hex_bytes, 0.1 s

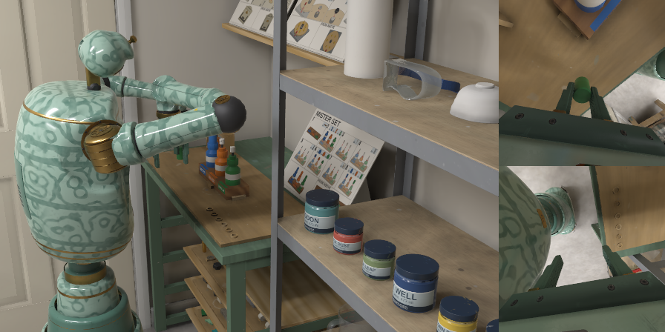R -227 639 1766, 2 100 -2, 93 -1 37, 74. L -261 784 2293, 1 100 0, -60 0 -80, 29. Base. Camera 873, 0 35 94, 100 0 0

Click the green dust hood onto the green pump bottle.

8008008008008008005338D58AF780800800800CF3800800800
